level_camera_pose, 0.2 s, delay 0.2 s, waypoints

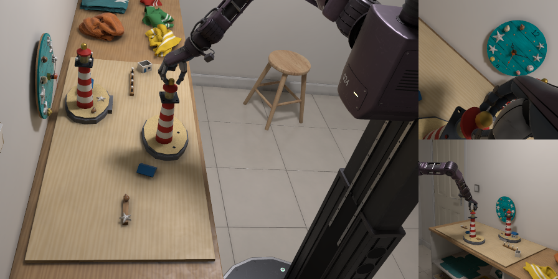R 12 752 1151, 1 100 0, -99 1 -11, 24, tips 13 21 105, 20 57 105, 5 58 105, -8 34 56, -18 33 50. Base. Camera 1032, 11 64 76, 99 -17 0
R503688538501600500401501489024t500500500i500500500m500500500r500500500l500500500 B500500500

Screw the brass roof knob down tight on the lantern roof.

R503688538501600500408501462023i500499500m500499500l500500499
